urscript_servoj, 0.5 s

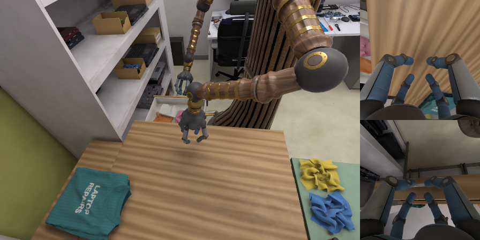R joints 69 52 -145 91 48 -5 -57, 473 -117 731, 32 63 -71, -41 76 50, 39, tips 0 -30 179, 29 0 179, 0 30 179, -30 0 179. L joints 90 78 -128 120 49 -63 5, 445 478 927, 12 7 -99, -76 64 -5, 55, tips 0 37 179, 37 0 179, 0 -37 179, -37 0 179. Torso joints 544. Base. Camera 462 1049 1699, 4 -67 -74, -99 7 -11
servoj([1.2095, 0.9160, -2.5274, 1.5801, 0.8320, -0.0871, -0.9957]) # right
rq_move(203) # right
set_thumb([0.000, -0.030, 0.179]) # right
set_index([0.029, 0.000, 0.179]) # right
set_middle([0.000, 0.030, 0.179]) # right
set_ring([-0.030, 0.000, 0.179]) # right
servoj([1.5718, 1.3594, -2.2420, 2.0939, 0.8525, -1.0956, 0.0959]) # left
rq_move(183) # left
set_thumb([0.000, 0.037, 0.179]) # left
set_index([0.037, 0.000, 0.179]) # left
set_middle([0.000, -0.037, 0.179]) # left
set_ring([-0.037, 0.000, 0.179]) # left
set_torso([0.544])
set_base([0.000, 0.000, 0.0000])

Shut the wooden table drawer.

servoj([1.1866, 0.8912, -2.5157, 1.5469, 0.8301, -0.0840, -0.9932]) # right
set_index([0.030, 0.000, 0.179]) # right
set_base([0.000, 0.000, -0.0003])
